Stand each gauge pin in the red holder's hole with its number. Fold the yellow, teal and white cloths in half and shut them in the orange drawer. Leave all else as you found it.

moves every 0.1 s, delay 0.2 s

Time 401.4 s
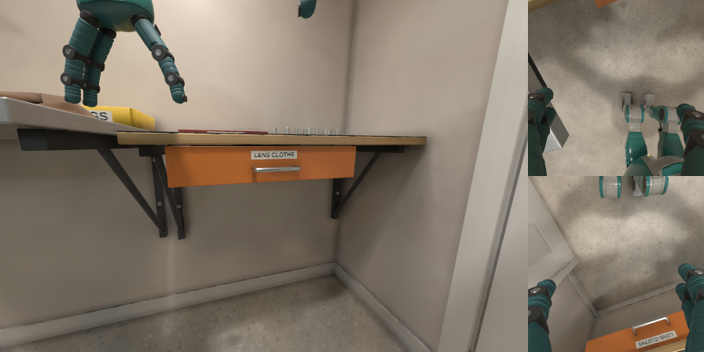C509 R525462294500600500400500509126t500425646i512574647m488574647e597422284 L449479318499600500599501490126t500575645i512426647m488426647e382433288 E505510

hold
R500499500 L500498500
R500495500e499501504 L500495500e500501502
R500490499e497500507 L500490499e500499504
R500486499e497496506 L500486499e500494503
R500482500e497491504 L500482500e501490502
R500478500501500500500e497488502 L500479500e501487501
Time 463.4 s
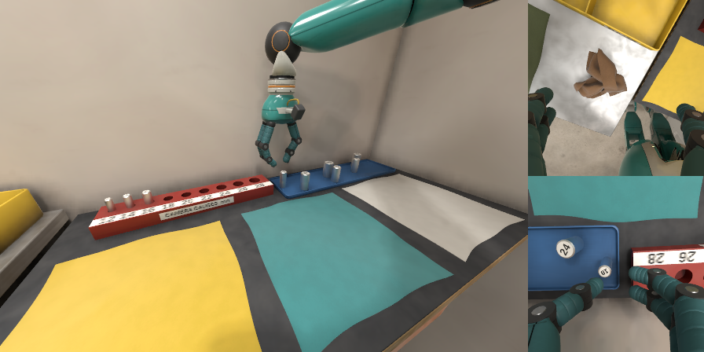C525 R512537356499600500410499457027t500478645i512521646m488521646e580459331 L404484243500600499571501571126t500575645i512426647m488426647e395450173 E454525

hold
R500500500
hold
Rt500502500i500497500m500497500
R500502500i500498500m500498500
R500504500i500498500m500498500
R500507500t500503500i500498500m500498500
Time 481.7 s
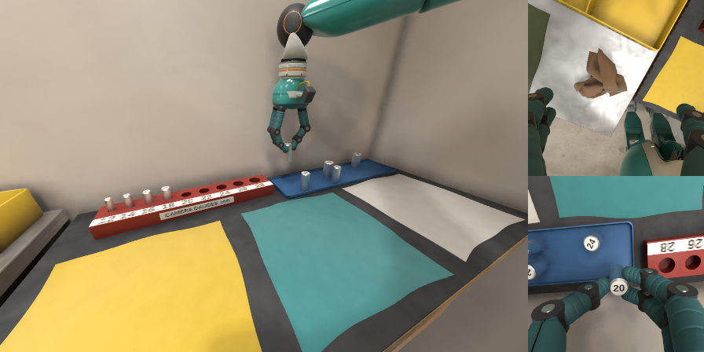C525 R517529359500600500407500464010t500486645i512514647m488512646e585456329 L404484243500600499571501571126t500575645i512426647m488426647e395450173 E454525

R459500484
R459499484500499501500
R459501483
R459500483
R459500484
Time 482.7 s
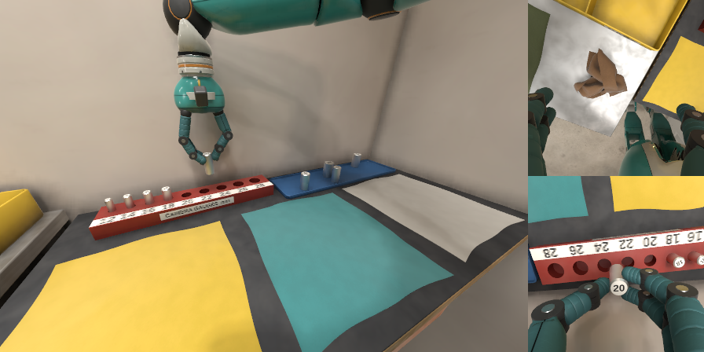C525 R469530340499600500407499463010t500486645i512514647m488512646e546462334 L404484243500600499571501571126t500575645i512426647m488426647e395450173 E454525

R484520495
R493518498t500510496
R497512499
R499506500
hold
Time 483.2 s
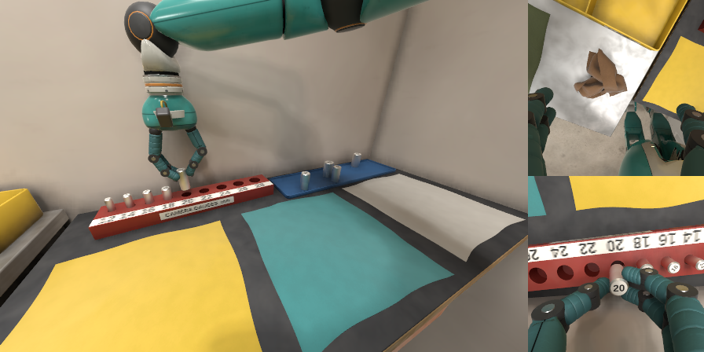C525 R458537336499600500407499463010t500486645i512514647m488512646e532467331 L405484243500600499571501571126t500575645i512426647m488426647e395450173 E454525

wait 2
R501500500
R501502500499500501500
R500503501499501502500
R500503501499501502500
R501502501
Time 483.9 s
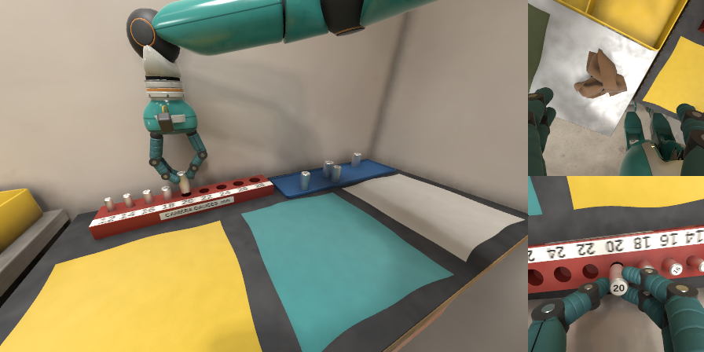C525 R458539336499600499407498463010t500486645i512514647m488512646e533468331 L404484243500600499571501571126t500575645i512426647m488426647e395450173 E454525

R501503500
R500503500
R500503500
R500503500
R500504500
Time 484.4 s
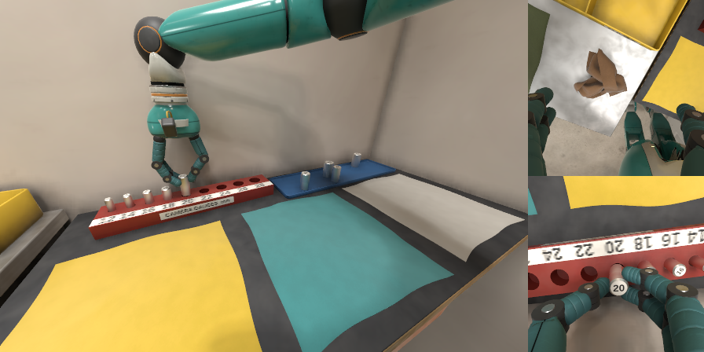C525 R458541336497600499407497464010t500486645i512514647m488512646e534469331 L404484243500600499571501571126t500575645i512426647m488426647e395450173 E454525

R500504500
R500503500
R500503500
R500503500
R500503500
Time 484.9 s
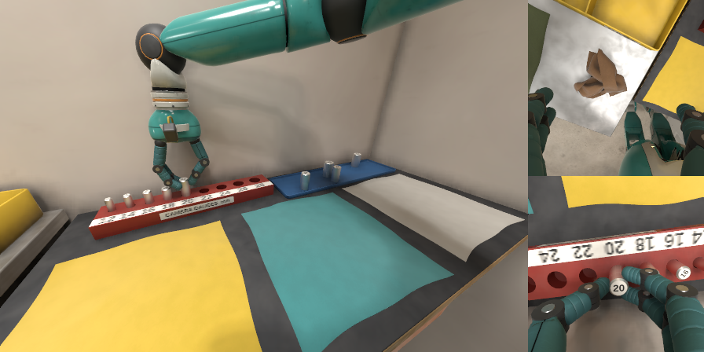C525 R458543336497600499407497464010t500486645i512514647m488512646e533470331 L404484243500600499571501571126t500575645i512426647m488426647e395450173 E454525

R500503500
R500503500
hold
hold
hold
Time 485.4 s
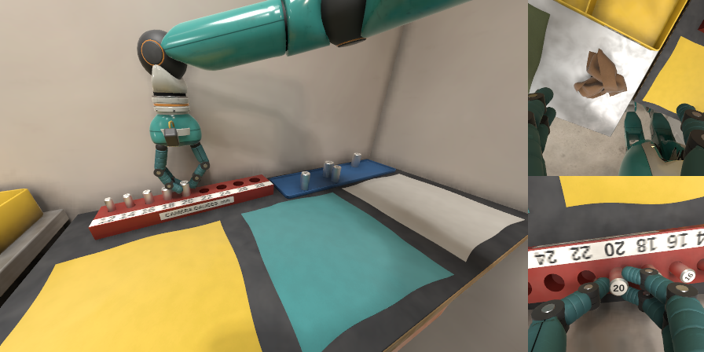C525 R458545336497600498407496464010t500486645i512514647m488512646e533471331 L404484243500600499571501571126t500575645i512426647m488426647e395450173 E454525

Rt500505499i500494498m500496499
Rt500501500i500499500m500499500
Rt500499500i500502500m500502500
Rt500498499i500503500m500503500
Rt500498499
hold
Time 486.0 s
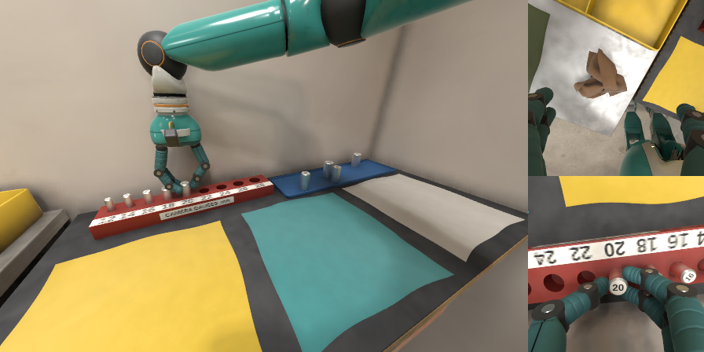C525 R458545336497600499407497464012t500485646i512515647m488513646e533471331 L404484243500600499571501571126t500575645i512426647m488426647e395450173 E454525

Ri500501500
hold
hold
hold
R500492500t500493501i500508500m500507500
R501484500i500509499m500508500
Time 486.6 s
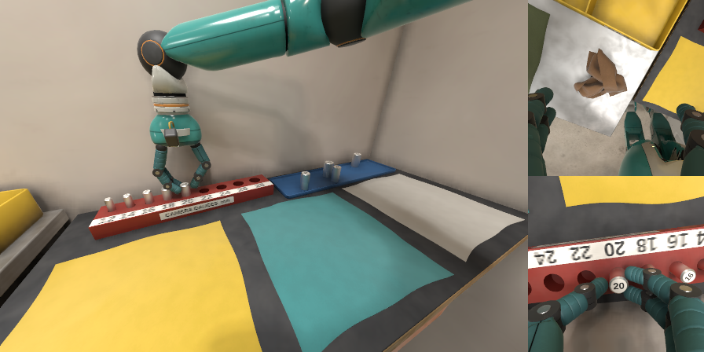C525 R458545336497600499407496464017t500483645i512517647m488515646e533471331 L404484243500600499571501571126t500575645i512426647m488426647e395450173 E454525

R505475501t500493501i500506500
R512473503i500502500
R525481508500499500500e524485505
R537492512500497499500e535489507
R543498513e540493506
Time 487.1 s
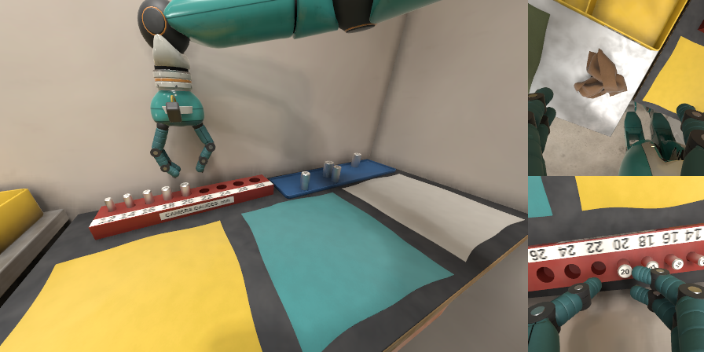C525 R460535337497600499407496464031t500476646i512525647m488523646e537467332 L404484243500600499571501571126t500575645i512426647m488426647e395450173 E454525

R544501513499498499500m500501501e540495505
R543499513500498500500
R544502513500498499500
R543499514500498499500
R543500513500498499500
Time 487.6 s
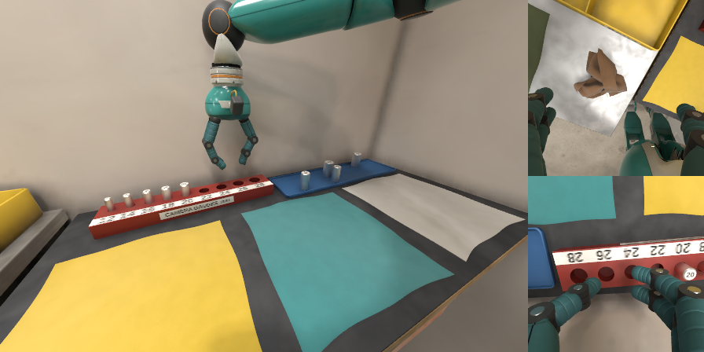C525 R485533344497600499409497460032t500475646i512524647m488524647e558462335 L404484243500600499571501571126t500575645i512426647m488426647e395450173 E454525

R543501513500498499500
R543501513500498499500
R543501513500498500500
R543500513500498500500
R543500513500498499500
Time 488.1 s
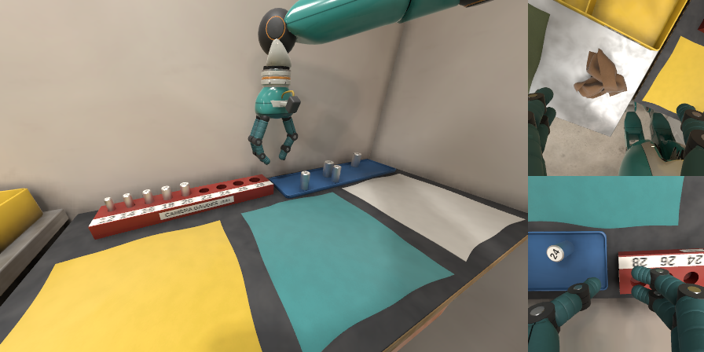C525 R509533352499600499410498456032t500475646i512524647m488524647e579459331 L404484243500600499571501571126t500575645i512426647m488426647e395450173 E454525

R543501513500498499500
R543501513
R543501513500498499500
R543502513
R541503513500498500500
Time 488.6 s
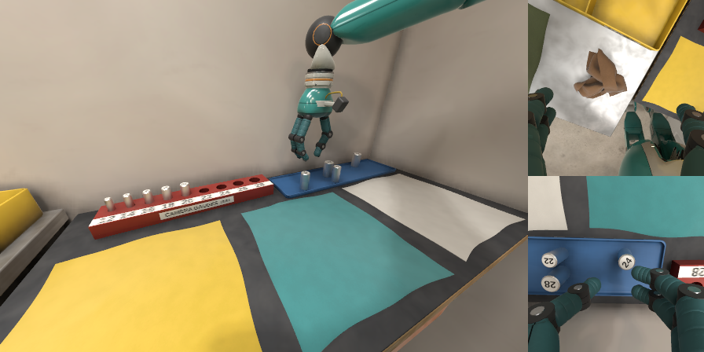C525 R534534359499600499412499453032t500475646i512524647m488524647e595454324 L404484243500600500571501571126t500575645i512426647m488426647e395450173 E454525

R534508512
R525512510
R516511507
R510508504501500499500
R505504502
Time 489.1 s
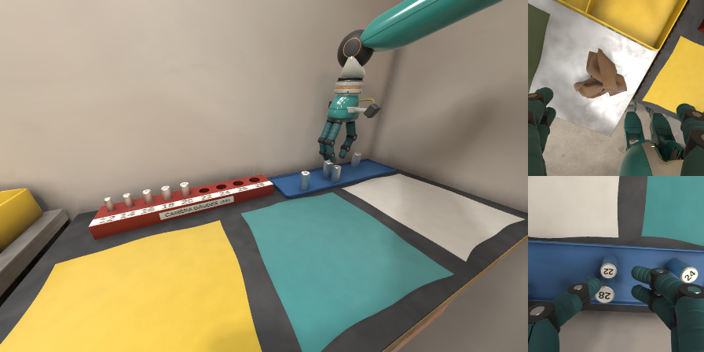C525 R552538365499600499413499451032t500475646i512524647m488524647e604452318 L404484243500600499571501571126t500575645i512426647m488426647e395450173 E454525

hold
R500500500
hold
Rt500503500i500497500m500497500
R500502500t500504499i500497499m500496499
R500504500t500502500i500497500m500497500
R500507500t500505499i500496499m500496499
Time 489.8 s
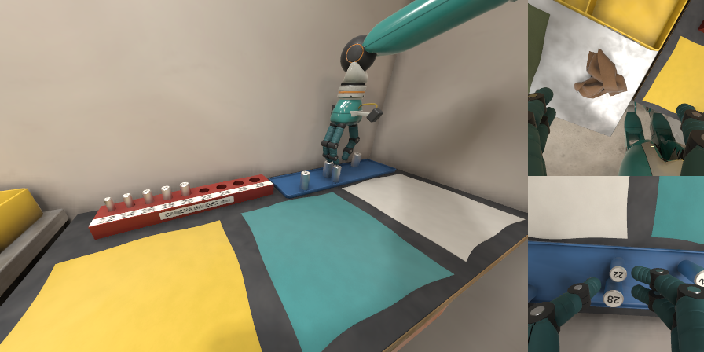C525 R554539366500600500413500451032t500475646i512524647m488524647e604452318 L404484243500600499571501571126t500575645i512426647m488426647e395450173 E454525

R500509499t500500501i500499500m500499500
R500511499t500499500
R500511500t500498500m500501500
R500510500
R500508500
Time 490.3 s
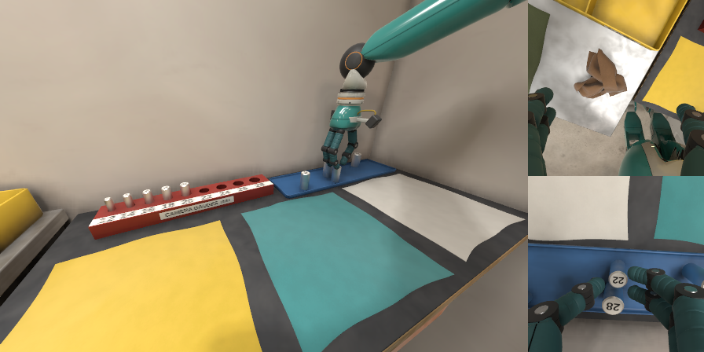C525 R554543365500600500413500451024t500479646i512520646m488520646e603453319 L404484243500600499571501571126t500575645i512426647m488426647e395450173 E454525

R500506500
R500503500
R500501500
hold
hold
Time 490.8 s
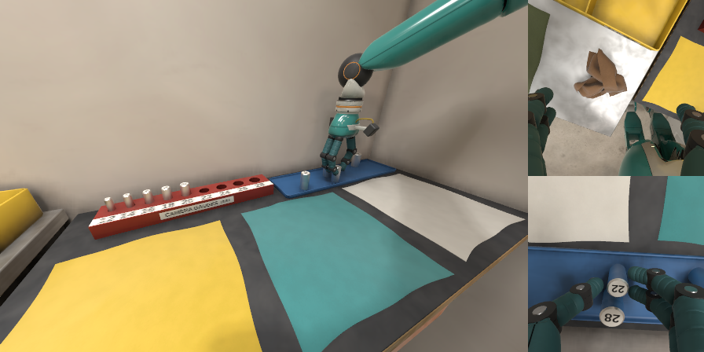C525 R554547365500600500413500451026t500478645i512521646m488521646e603454319 L404484243500600499571501571126t500575645i512426647m488426647e395450173 E454525

Rt500505500i500496500m500495500
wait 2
Rt500504500i500496500m500496500
Ri500499500m500498500
Rt500507497i500495498m500495498
Rt500511495i500492497m500492496
Rt500512495i500491497m500491496
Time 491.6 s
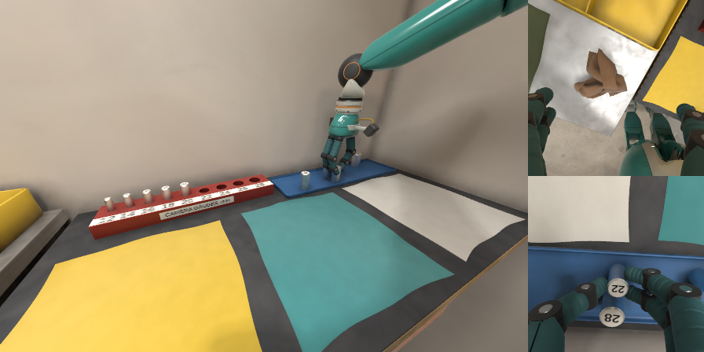C525 R554547365500600500413500451016t500483646i512516646m488516647e603454319 L404484243500600499571501571126t500575645i512426647m488426647e395450173 E454525

R500500500i500491497m500491497
hold
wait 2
R500493500
R500484500
R500475500
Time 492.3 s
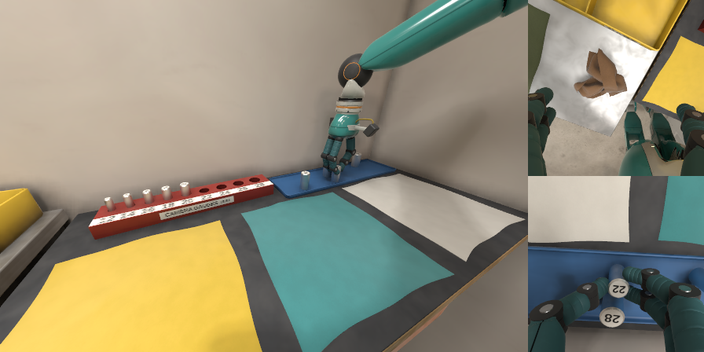C525 R554547365500600500413500451012t500485644i512515646m488514646e603455320 L404484243500600499571501571126t500575645i512426647m488426647e395450173 E454525

R499469499
R491466497
R483469495
R471481492499501500500
R463493489499503500500e484503513
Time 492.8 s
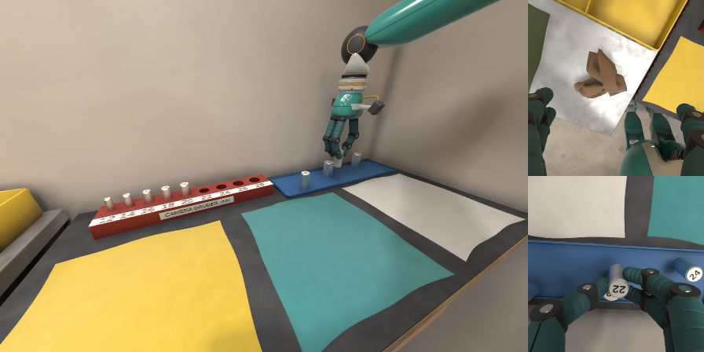C525 R552534365500600500413500451012t500485644i512515646m488514646e605450317 L405484243500600499571501571126t500575645i512426647m488426647e395450173 E454525

R460499488500503500500
R459499488500502501500
R460502487
R459500488500502501500
R459499489
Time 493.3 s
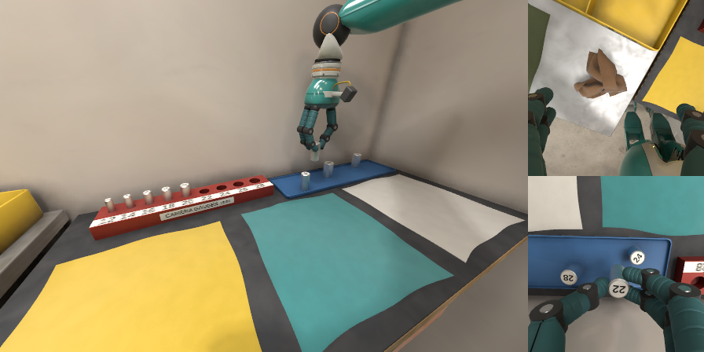C525 R533529359500600500411499454012t500485644i512515646m488514646e597453323 L404484243500600499571501571126t500575645i512426647m488426647e395450173 E454525

R460500488500502500500
R460500488500502500500
R460500488500502501500e468504510
R460500488500502501500
R460500488500502501500
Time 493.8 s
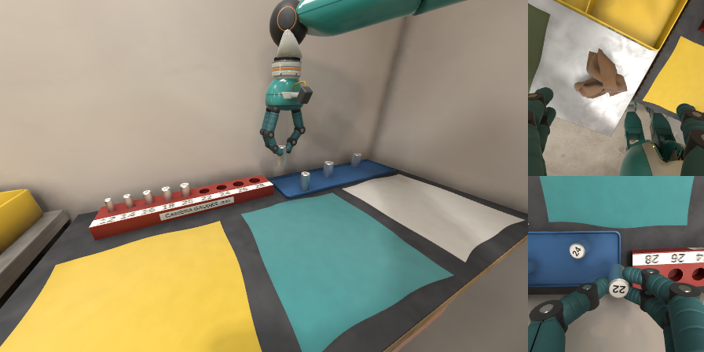C525 R510529353499600499410499457012t500485644i512515646m488514646e581458330 L404484243500600499571501571126t500575645i512426647m488426647e395450173 E454525

R460500488500502500500
R459500488500502500500
R460499488500502501500
R460500488
R461502488500502500500e462503499
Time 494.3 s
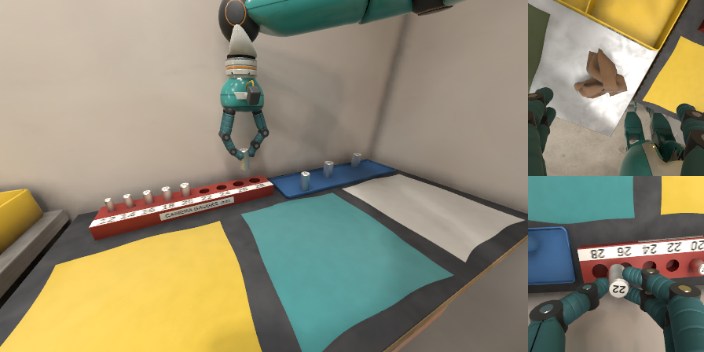C525 R488530346499600499408498461012t500485644i512515646m488514646e562461334 L404484243500600499571501571126t500575645i512426647m488426647e395450173 E454525

R463506489500502500500e464504497
R473514493
R485519497
R494518499
R498512499
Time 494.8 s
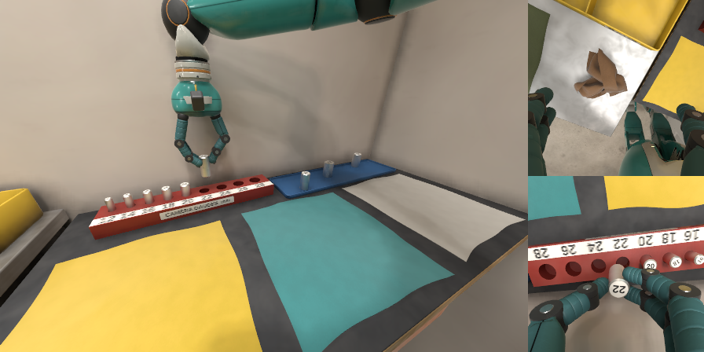C525 R468532341498600499407498463012t500485644i512515646m488514646e544464334 L404484243500600499571501571126t500575645i512426647m488426647e395450173 E454525

hold
R500502500
hold
hold
hold
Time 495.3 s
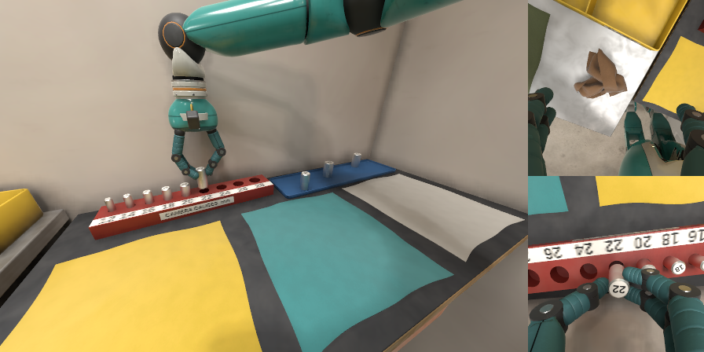C525 R466538340498600499407498463012t500485644i512515646m488514646e541468333 L404484243500600499571501571126t500575645i512426647m488426647e395450173 E454525

R500500500
R500502500500500501500
R501503500
R501503500
R501503499
R500504499
R500504500
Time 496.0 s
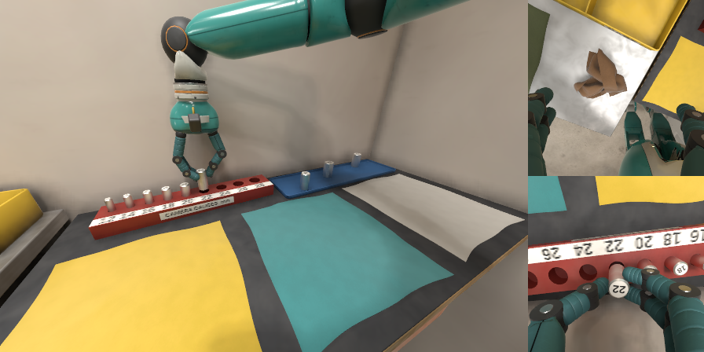C525 R467540340497600499407497463012t500485644i512515646m488514646e542468333 L404484243500600499571501571126t500575645i512426647m488426647e395450173 E454525

R500504500
R500503500
R500503500
R500503500
R500503500
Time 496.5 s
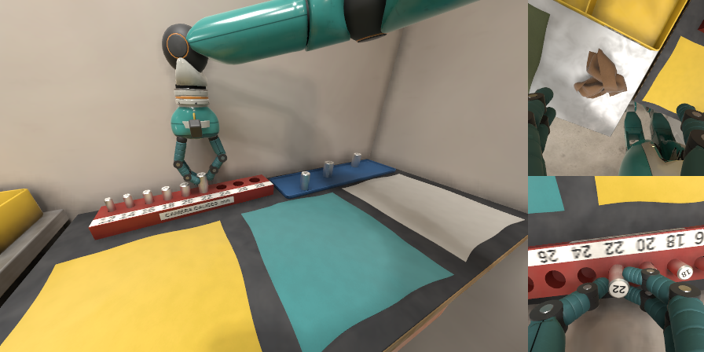C525 R467542340497600499407497463012t500485644i512515646m488514646e542469333 L404484243500600499571501571126t500575645i512426647m488426647e395450173 E454525

R500503500
R500503500
R500503500
R500503500
hold
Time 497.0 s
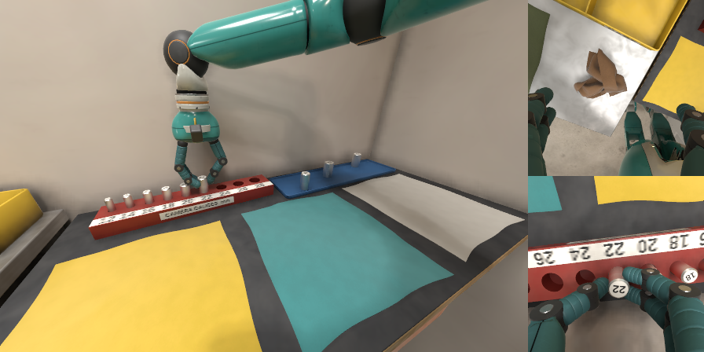C525 R467544340497600499407497463012t500485644i512515646m488514646e542470333 L404484243500600499571501571126t500575645i512426647m488426647e395450173 E454525

hold
hold
R500500500t500505498i500496498m500495498
Rt500499500i500499500m500499500
Rt500498500i500502500m500502500
Rt500498500i500503500m500503500
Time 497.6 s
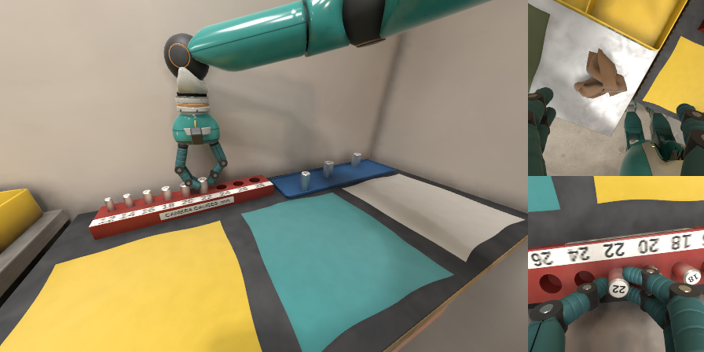C525 R467545340497600499407497463013t500485645i512515646m488514646e542471333 L404484243500600499571501571126t500575645i512426647m488426647e395450173 E454525

Ri500502500
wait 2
Rt500499500m500501500
Rt500498500i500501500
Ri500501501
Rt500498501m500501501
R500496500t500493501i500507501m500507501
R500489500m500507500
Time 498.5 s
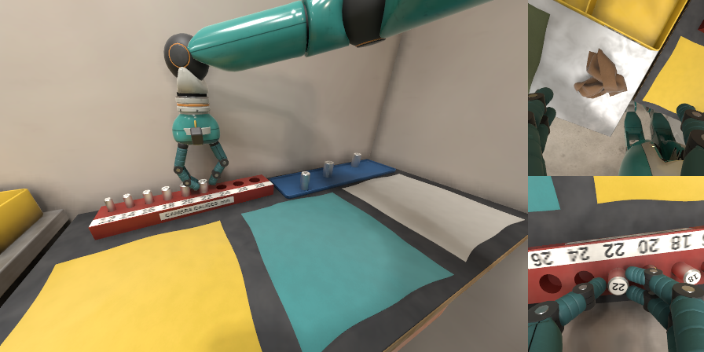C525 R467545340497600499407497463021t500481645i512518646m488518646e542471333 L404484243500600499571501571126t500575645i512426647m488426647e395450173 E454525

R502481501i500506500
R505474501
R515476503e516483502
R529486506
R538494508500500499500
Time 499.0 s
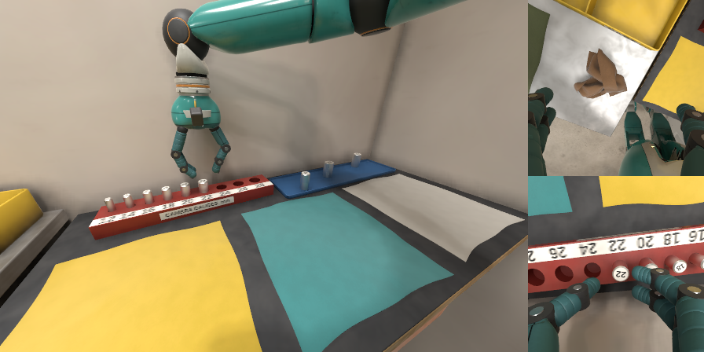C525 R468536340497600499407497463034t500474646i512525647m488525646e543467334 L404484243500600499571501571126t500575645i512426647m488426647e395450173 E454525

R541499509
R540500509
R540501508500500499500
R541501509
R541501509
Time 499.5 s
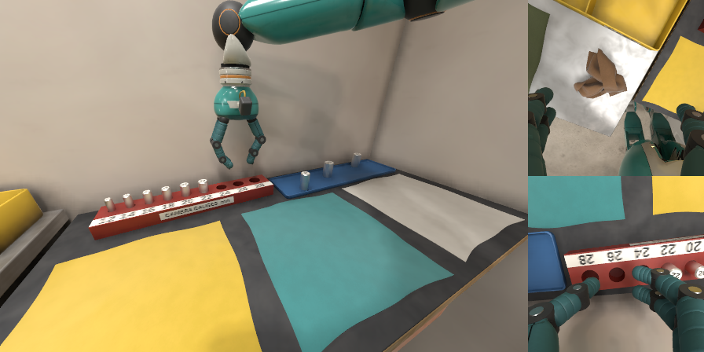C525 R489533345498600500407498463034t500474646i512525647m488525646e562462334 L404484243500600499571501571126t500575645i512426647m488426647e395450173 E454525

R540501509500500499500
R540501509
R540502509
R540503509500500499500
R536507509
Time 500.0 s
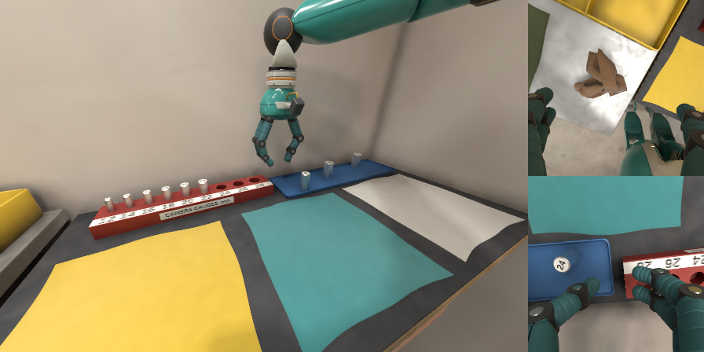C525 R512534350499600500407499463034t500474646i512525647m488525646e581459331 L404484243500600500571501571126t500575645i512426647m488426647e395450173 E454525

R528511508
R519512507
R512509505
R506506503
hold
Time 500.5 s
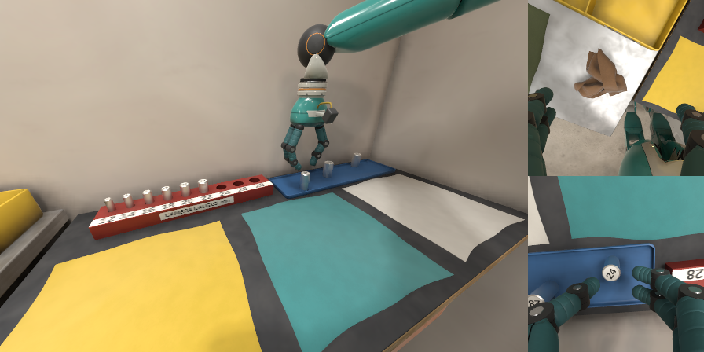C525 R528539354500600500407500463034t500474646i512525647m488525646e593457326 L404484243500600499571501571126t500575645i512426647m488426647e395450173 E454525

R500500500
hold
hold
R500502500t500503499i500498499m500499500
R500504500t500507498i500495499m500496499
R500507500t500503499i500498500m500499500e498500501
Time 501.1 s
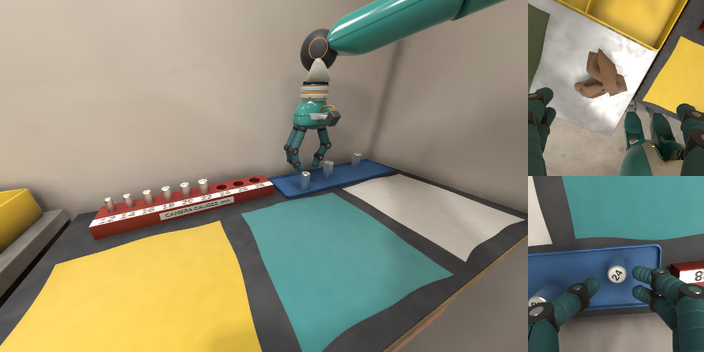C525 R529540354500600500407500463034t500474646i512525647m488525646e594457325 L404484243500600499571501571126t500575645i512426647m488426647e395450173 E454525

R500509500t500506498i500495499m500496499e496500502
R500510501t500500501i500500501m500500501
R500511500t500504499i500496499m500496499
R501509500t500497502i500501501m500500501
R501508500t500497501
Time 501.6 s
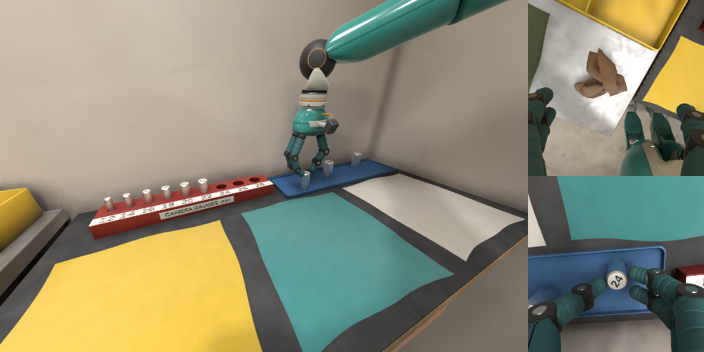C525 R529544355500600500407500463025t500480644i512521646m488522646e593457326 L404484243500600499571501571126t500575645i512426647m488426647e395450174 E454525

R500506500
hold
R500501500i500501500
hold
hold
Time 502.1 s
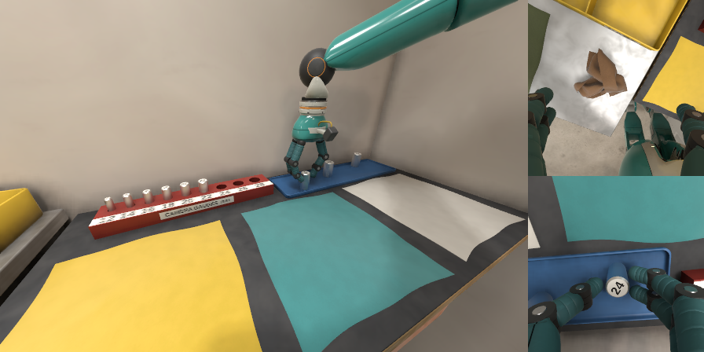C525 R529547355500600500407500463028t500477646i512522647m488522647e592459326 L404484243500600499571501571126t500575645i512426647m488426647e395450173 E454525

Rt500505500i500494500m500495500
Ri500494500
Rt500505500m500495500
Ri500498499m500498499
Rt500506498i500495498m500495498
Rt500508497i500493498m500494498
Rt500506497i500495498m500496499
Rt500507497i500494498m500496499
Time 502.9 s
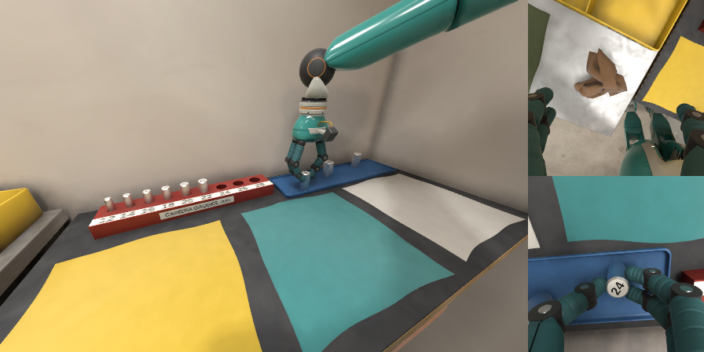C525 R529547355500600500407500463017t500483645i512517646m488516646e592459326 L404484243500600499571501571126t500575645i512426647m488426647e395450173 E454525

Rt500508497i500493498m500495499
R500500500i500492497m500494498
Rt500509497i500491497
Rm500494498
hold
R500496500
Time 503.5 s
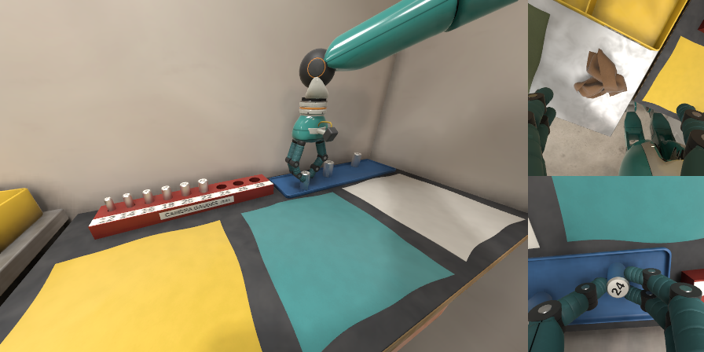C525 R529547355500600500407500463015t500483645i512516646m488515646e592459326 L404484243500600499571501571126t500575645i512426647m488426647e395450173 E454525

R500489500
R500479500
R499471500
R495467499t500510496m500493498
R487467497t500511496i500490497
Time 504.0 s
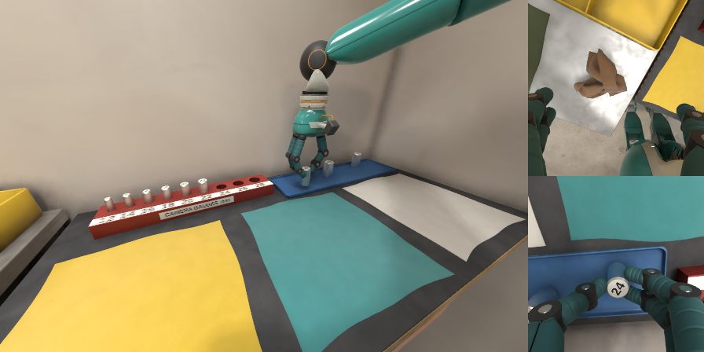C525 R529543354500600500407500463015t500483645i512516646m488515646e593457326 L404484243500600499571501571126t500575645i512426647m488426647e395450173 E454525

R476475495t500513495i500489496m500491497
R465488493
R459497492t500514494i500488496m500490496
R458500493e467506512
R459500492500500501500e466504510
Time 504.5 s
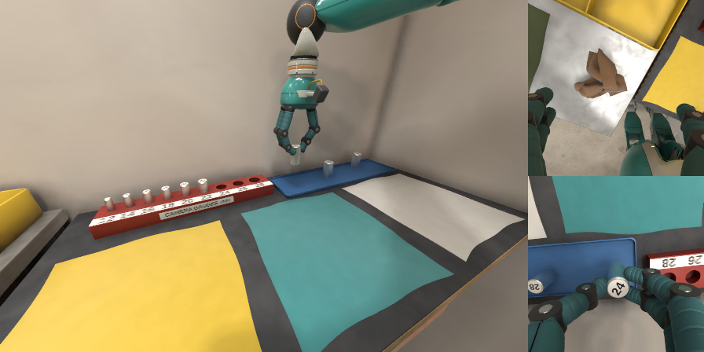C525 R521529353499600500407500463015t500484645i512516646m488515646e588455328 L404484243500600499571501571126t500575645i512426647m488426647e395450174 E454525

R459500492
R459501492
R457499492500500501500
R458501492
R460504492500500501500
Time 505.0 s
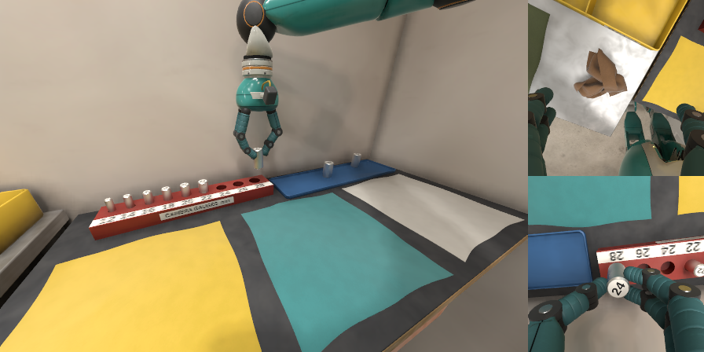C525 R496529348499600500407499463014t500484645i512516646m488514646e569459333 L404484243500600499571501571126t500575645i512426647m488426647e395450173 E454525

R467510493
R479518496
R490520499
R496515500
R499508500e498501500
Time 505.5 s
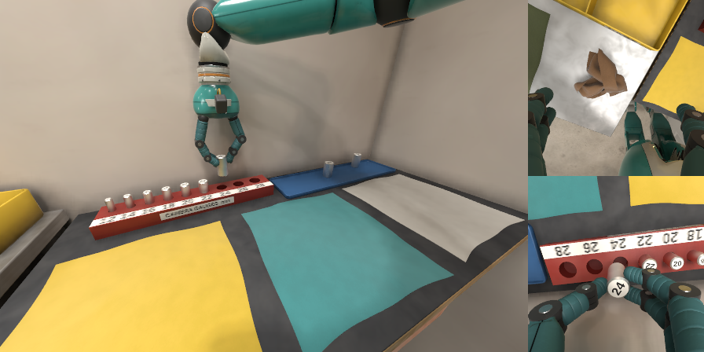C525 R477534345498600499407498463014t500484645i512516647m488514646e551465335 L404484243500600499571501571126t500575645i512426647m488426647e395450173 E454525

Re499498500
hold
hold
R500500500
hold
